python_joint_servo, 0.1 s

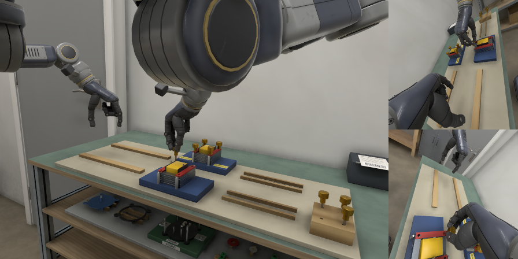R joints 24 104 -110 103 85 -33 25, 435 30 113, -2 0 -100, 50 87 -1, 9, tips 16 32 124, 23 54 125, 5 60 125, -10 43 56, -22 42 51. L joints 84 85 -88 102 107 -62 -36, 435 299 144, 0 -1 -100, -64 77 0, 46, tips 15 -5 125, 15 -88 126, 7 -43 74, -10 -40 66, -22 -39 60. Torso joints 561. Base. Camera -157 -336 329, 86 45 -23, 47 -88 4
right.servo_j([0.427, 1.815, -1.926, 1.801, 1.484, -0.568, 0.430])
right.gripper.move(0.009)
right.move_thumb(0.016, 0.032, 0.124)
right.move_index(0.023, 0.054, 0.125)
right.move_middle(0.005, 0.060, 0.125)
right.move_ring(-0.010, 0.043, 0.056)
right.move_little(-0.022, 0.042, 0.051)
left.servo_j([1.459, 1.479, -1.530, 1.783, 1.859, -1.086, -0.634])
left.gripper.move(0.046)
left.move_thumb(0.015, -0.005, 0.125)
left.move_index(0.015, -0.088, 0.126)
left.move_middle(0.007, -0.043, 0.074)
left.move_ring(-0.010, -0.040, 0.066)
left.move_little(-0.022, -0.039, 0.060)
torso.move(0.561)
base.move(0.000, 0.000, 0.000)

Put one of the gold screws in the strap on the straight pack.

right.servo_j([0.420, 1.814, -1.944, 1.799, 1.472, -0.552, 0.441])
right.gripper.move(0.000)
right.move_thumb(0.016, 0.047, 0.119)
right.move_index(0.022, 0.050, 0.124)
right.move_middle(0.006, 0.048, 0.120)
left.servo_j([1.459, 1.481, -1.528, 1.783, 1.861, -1.088, -0.633])
left.gripper.move(0.045)
left.move_little(-0.021, -0.039, 0.060)
torso.move(0.560)
